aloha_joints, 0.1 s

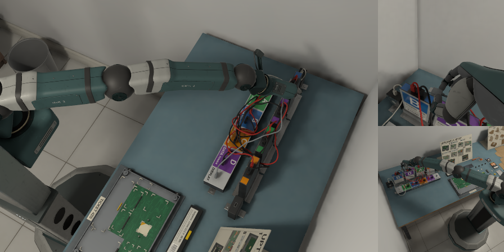R joints 57 86 22 26 44, 551 -694 196, 50 -1 -86, -1 -100 0, 5, tips 19 32 107, 19 59 108, 6 45 62. Torso joints 769. Base. Camera -217 -797 1431, 38 25 -89, 42 -90 -7
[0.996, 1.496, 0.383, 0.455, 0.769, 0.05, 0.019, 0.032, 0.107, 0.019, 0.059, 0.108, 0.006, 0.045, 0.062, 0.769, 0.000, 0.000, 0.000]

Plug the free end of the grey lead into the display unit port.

[0.999, 1.572, 0.315, 0.439, 0.769, 0.00, 0.019, 0.038, 0.104, 0.019, 0.052, 0.104, 0.006, 0.044, 0.063, 0.770, 0.000, 0.000, 0.000]
